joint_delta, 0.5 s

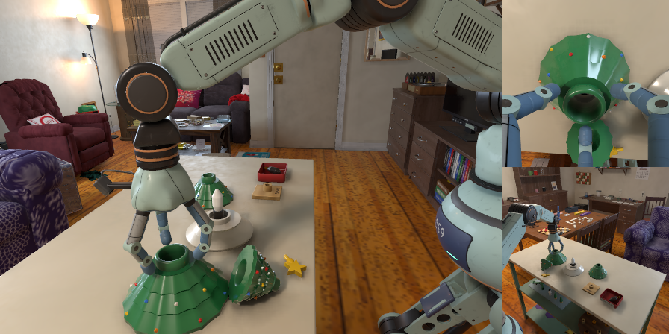R joints -23 50 59 -4 63 140, 583 251 889, 0 0 -100, -42 -91 0, 69, tips 0 -43 146, 37 21 146, -37 22 146. Torso joints 257. Base. Camera 385 638 1176, 15 -93 -34, -99 -15 -3

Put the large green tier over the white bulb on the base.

R499501503500496502491t500504500i496497500m504497500
